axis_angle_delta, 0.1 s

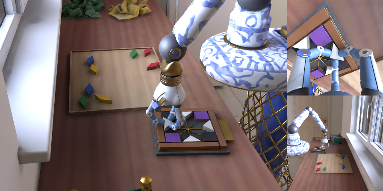R 403 256 36, -1 1 -100, 37 -93 -1, 20, tips 0 -18 133, 15 8 132, -15 9 133. Base. Camera 640 1050 667, -17 -82 -54, -98 18 3

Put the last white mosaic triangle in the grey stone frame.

position: 0.0 0.0 -0.7; gripper: 0.5; thumb: 0.0 0.3 -0.2; index: -0.4 -0.1 -0.1; middle: 0.4 -0.3 -0.3
base: 0.0 0.0 0.0
